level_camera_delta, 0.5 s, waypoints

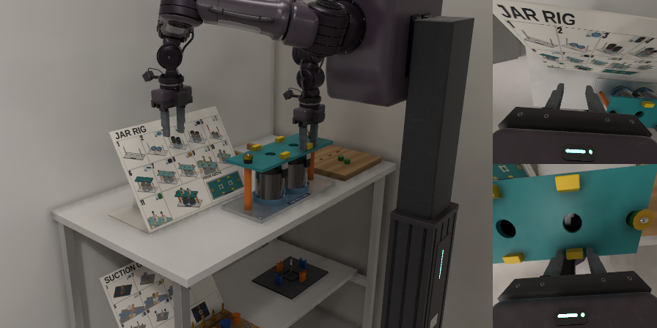R 194 500 1617, 0 100 0, 65 0 76, 45. L -203 410 1455, 0 100 1, 65 -1 76, 42. Base. Camera 653, 0 33 94, 100 0 0

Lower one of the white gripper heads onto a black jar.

R498457558500501501518 L500500500500500500500 B500500500
